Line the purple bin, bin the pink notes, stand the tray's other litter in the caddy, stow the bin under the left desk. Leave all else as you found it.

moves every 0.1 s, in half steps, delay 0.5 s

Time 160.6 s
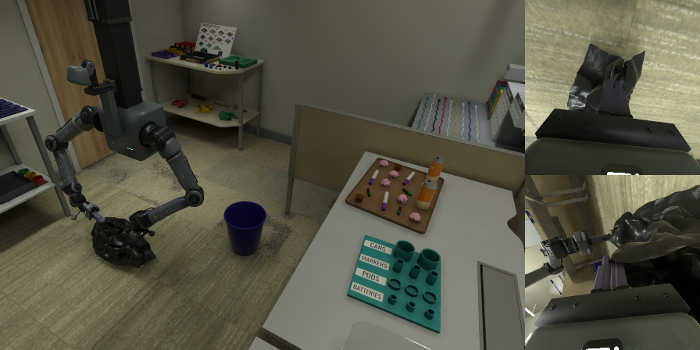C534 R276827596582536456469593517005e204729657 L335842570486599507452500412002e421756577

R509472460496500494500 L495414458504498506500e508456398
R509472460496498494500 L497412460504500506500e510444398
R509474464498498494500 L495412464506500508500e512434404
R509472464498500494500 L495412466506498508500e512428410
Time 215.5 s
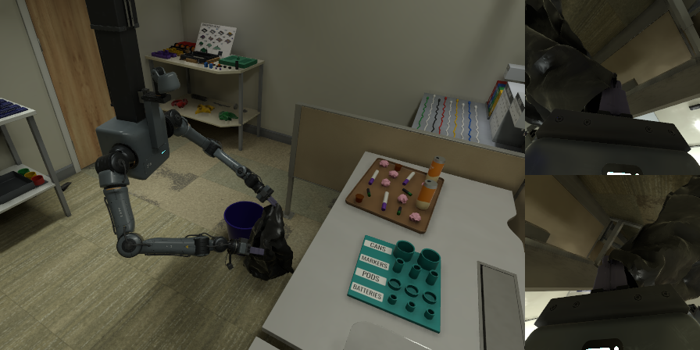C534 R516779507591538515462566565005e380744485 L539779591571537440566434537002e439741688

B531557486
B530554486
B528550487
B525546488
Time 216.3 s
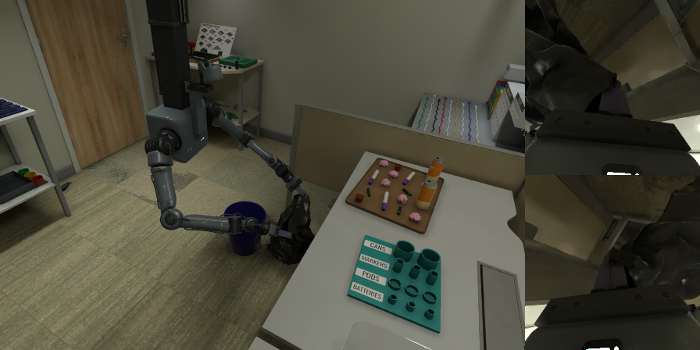C534 R550779535592537507468566568005e412744524 L580779617565537434569434531002e489741721

B508514497
B504507498
hold
hold
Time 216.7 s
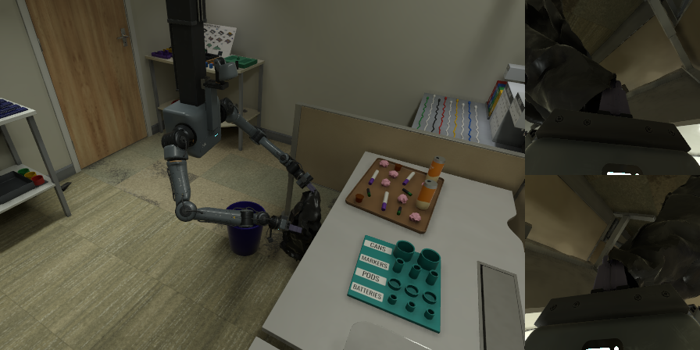C534 R562779543593537504471566569005e422744535 L595778624563537432570434529002e505741730

hold
hold
hold
hold
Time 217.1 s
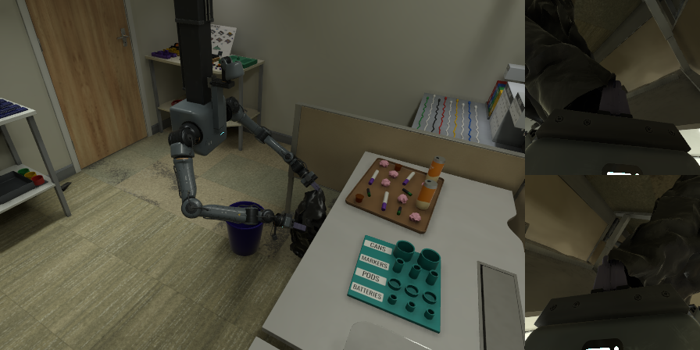C534 R566779546593537503471566570005e425744538 L599778626563537431570434528002e509741733

hold
hold
hold
hold
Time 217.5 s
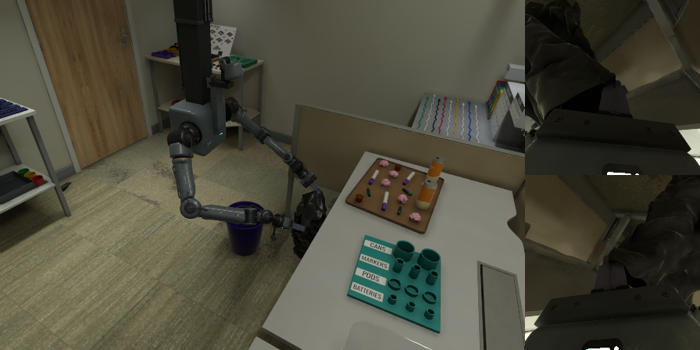C534 R565779545593538503471566569005e425744538 L598779625563537431570434528002e508741732

hold
hold
hold
hold
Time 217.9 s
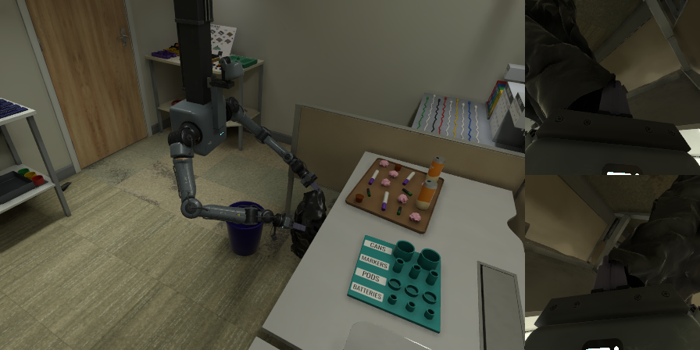C534 R565779545593537503471566569005e425744538 L599779625563537431570434528002e509741733

hold
hold
hold
hold
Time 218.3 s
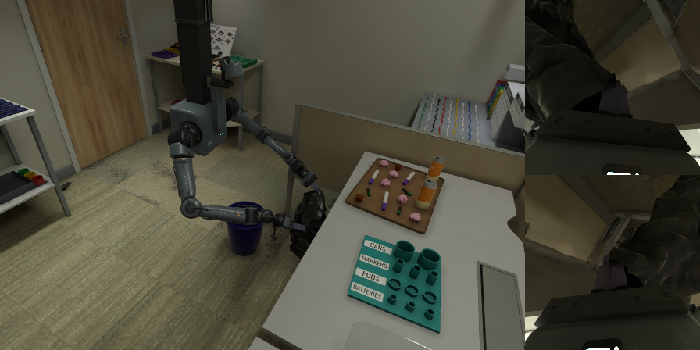C534 R565779545593537503471566569005e425744538 L599779625563537431570434528002e509741733

R516524494 L516524494
R532550489500500498500 L530550487498500500500
R540558487500500496500 L536560483498500498500
R536558485 L536558485
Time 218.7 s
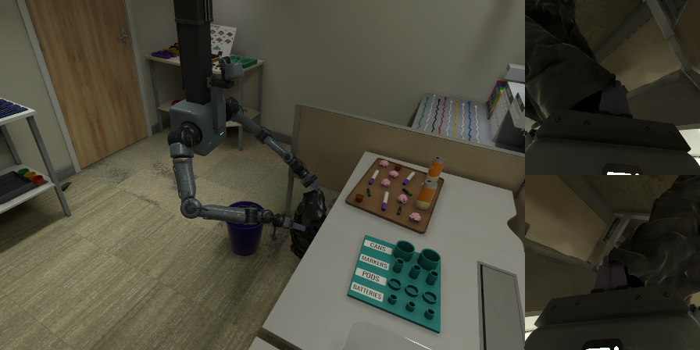C534 R565779545593537503471566569005e425744538 L599779625563537431570434528002e509741733

R528560489500500498500 L528562489500500498500
R518566496500498498500 L518566494
R498566502 L496566502500502498500
R478564509498496500500 L476564511
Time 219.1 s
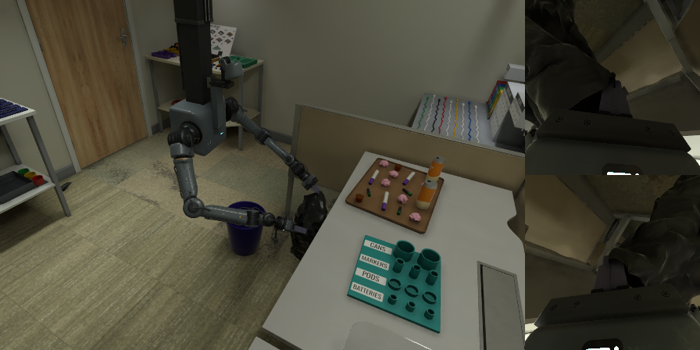C534 R568784544593537503471566569005e429745541 L602784624563536431570435529002e509743728

R458558517496494500500 L458558517502504500500
R448550521496496500500 L446550519504504500500
R445544523498496502500 L444542521504504498500
R445542523498496502500 L445542523504506498500
